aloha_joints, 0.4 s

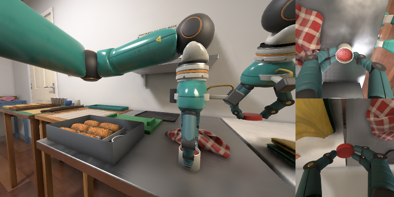R joints 99 58 -54 114 65 -96 -16, 560 -127 97, 44 0 -90, 0 100 0, 38, tips 0 -28 145, 12 29 146, -12 26 147. L joints 104 46 -66 119 -93 96 -85, 399 38 32, 0 0 -100, -100 1 0, 35, tips 0 27 145, 12 -26 146, -12 -25 147. Torso joints 370. Base. Head 24 4. Camera 177 37 158, 91 40 -7, 40 -92 0
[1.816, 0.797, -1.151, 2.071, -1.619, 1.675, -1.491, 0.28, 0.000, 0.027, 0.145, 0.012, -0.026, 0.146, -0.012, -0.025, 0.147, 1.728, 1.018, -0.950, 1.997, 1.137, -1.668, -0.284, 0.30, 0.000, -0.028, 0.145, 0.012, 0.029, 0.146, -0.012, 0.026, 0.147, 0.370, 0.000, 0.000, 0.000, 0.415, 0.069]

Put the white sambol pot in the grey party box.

[1.842, 0.826, -1.117, 2.085, -1.567, 1.699, -1.494, 0.16, 0.000, 0.018, 0.143, 0.012, -0.021, 0.145, -0.012, -0.018, 0.145, 1.728, 1.017, -0.950, 1.997, 1.137, -1.668, -0.283, 0.18, 0.000, -0.012, 0.141, 0.012, 0.012, 0.141, -0.012, 0.012, 0.143, 0.370, 0.000, 0.000, 0.000, 0.415, 0.070]
